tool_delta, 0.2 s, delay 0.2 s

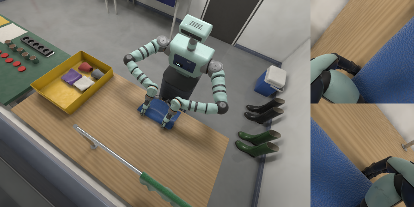R 26 1015 550, 2 100 3, -54 3 -84, 80, tips 13 -6 105, 18 85 106, 3 88 106. L 177 1015 453, 2 100 2, 54 -3 84, 78, tips 13 6 105, 18 -81 107, 3 -87 105. Base. Camera 1832, 8 85 52, 100 -10 0

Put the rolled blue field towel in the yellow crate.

R500500500500500500488t500506500i500493500m500492499 L500500500499500500474t500481503i500507501m500507501
